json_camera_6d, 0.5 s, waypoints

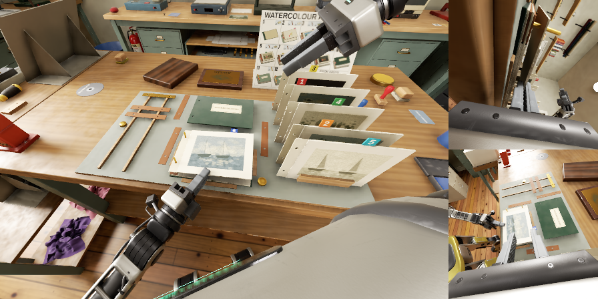R 128 -170 316, -70 36 61, 13 -78 61, 30. L -51 67 441, 55 -68 48, -7 -62 -79, 3. Base. Head -20 52. Camera 432, 0 -62 -79
{"right": {"position": [0.128, -0.170, 0.316], "rotation": [-0.699, -0.510, -0.501, 0.134, -0.782, 0.609], "gripper": 0.030}, "left": {"position": [-0.051, 0.067, 0.441], "rotation": [-0.832, -0.399, 0.386, -0.069, -0.615, -0.785], "gripper": 0.003}, "base": [0.000, 0.000, 0.000], "head": [-0.350, 0.907]}

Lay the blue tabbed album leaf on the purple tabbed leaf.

{"right": {"position": [0.128, -0.170, 0.316], "rotation": [-0.699, -0.510, -0.502, 0.134, -0.782, 0.609], "gripper": 0.034}, "left": {"position": [-0.051, 0.069, 0.443], "rotation": [-0.832, -0.399, 0.386, -0.069, -0.615, -0.786], "gripper": 0.013}, "base": [0.000, 0.000, 0.000], "head": [-0.349, 0.906]}
